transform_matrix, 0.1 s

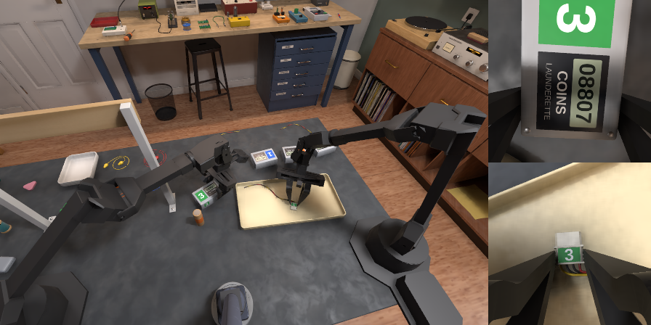R 258 -247 17, -46 20 -86, 40 92 0, 22. L 348 10 20, -10 18 -98, 88 48 0, 60. Camera -84 -14 664, 64 -11 -76, -18 -98 0
right matrix: -0.794 0.395 -0.462 0.258 0.343 0.919 0.197 -0.247 0.502 -0.001 -0.865 0.017; gripper: 0.022
left matrix: -0.465 0.879 -0.102 0.348 0.860 0.476 0.181 0.010 0.207 -0.004 -0.978 0.020; gripper: 0.060

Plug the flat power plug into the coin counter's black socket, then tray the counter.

right matrix: -0.792 0.399 -0.463 0.258 0.347 0.917 0.196 -0.247 0.503 -0.006 -0.864 0.017; gripper: 0.017
left matrix: -0.465 0.879 -0.102 0.348 0.860 0.476 0.181 0.010 0.208 -0.004 -0.978 0.020; gripper: 0.050
